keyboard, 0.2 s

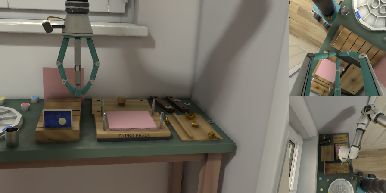R -165 258 833, 2 100 -7, -17 7 98, 14, tips 0 -14 198, 11 7 198, -12 7 198. Base. Camera 380, 2 30 95, 100 -5 0

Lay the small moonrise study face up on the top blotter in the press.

> a24 f8 s19 i2 z9 thumb 0 -4 2 index 4 3 2 middle -4 2 2
